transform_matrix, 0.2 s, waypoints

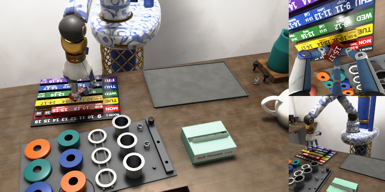R 566 -68 87, -5 -7 -100, 57 82 -9, 30, tips 0 -32 147, 16 9 147, -15 9 146. Base. Camera 1272 171 706, -75 -2 -66, -4 100 1
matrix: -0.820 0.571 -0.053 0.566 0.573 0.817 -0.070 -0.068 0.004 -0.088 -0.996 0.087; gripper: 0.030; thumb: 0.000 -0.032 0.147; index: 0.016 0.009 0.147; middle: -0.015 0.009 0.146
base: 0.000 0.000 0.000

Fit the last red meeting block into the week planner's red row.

matrix: -0.553 0.830 -0.072 0.591 0.833 0.550 -0.052 -0.132 -0.004 -0.088 -0.996 0.080; gripper: 0.015; thumb: 0.000 -0.027 0.145; index: 0.014 0.006 0.146; middle: -0.013 0.007 0.145
